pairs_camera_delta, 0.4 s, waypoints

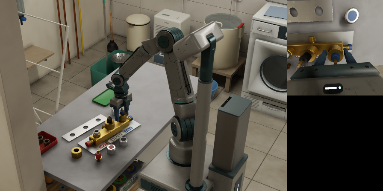R -109 102 2239, 0 84 55, 65 -42 64, 56. Base. Camera 1387, 0 -84 -55

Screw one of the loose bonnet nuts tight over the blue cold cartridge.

position x=+0 y=+0 z=+0 rotation rx=-0.4 ry=-48.5 rz=-32.0 | base forward=+0 left=+0 turn_left=+0.0
